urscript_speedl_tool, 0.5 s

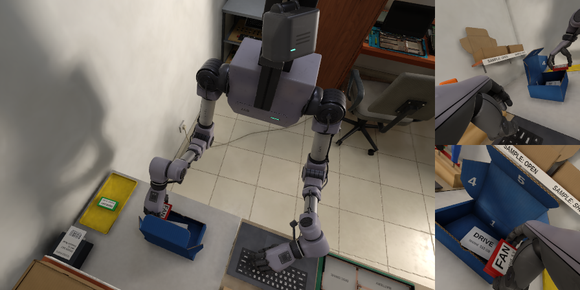R -221 995 309, 0 100 0, -27 0 -96, 67, tips 15 7 124, 24 89 125, 5 89 125, -14 88 122, -36 83 109. L 168 977 135, -54 84 10, 75 42 51, 29, tips 15 -25 125, 22 -69 126, 5 -69 126, -13 -69 122, -33 -70 109. Base. Camera 1921, 1 84 54, 100 -1 0

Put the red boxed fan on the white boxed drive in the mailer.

speedl(in_tool([0.102, 0.083, 0.015, 0.00, -0.01, -0.13]), a=5) # right
rq_move(116) # right
set_thumb([0.000, 0.000, 0.000]) # right
set_index([0.000, 0.000, 0.000]) # right
set_middle([0.000, 0.000, 0.000]) # right
set_ring([0.000, 0.000, 0.000]) # right
set_little([0.000, 0.000, 0.000]) # right
speedl(in_tool([0.000, 0.000, 0.000, 0.00, 0.00, 0.00]), a=5) # left
rq_move(179) # left
set_thumb([0.000, 0.000, 0.000]) # left
set_index([0.000, 0.000, 0.000]) # left
set_middle([0.000, 0.000, 0.000]) # left
set_ring([0.000, 0.000, 0.000]) # left
set_little([0.000, 0.000, 0.000]) # left
set_base([0.000, 0.000, 0.000])
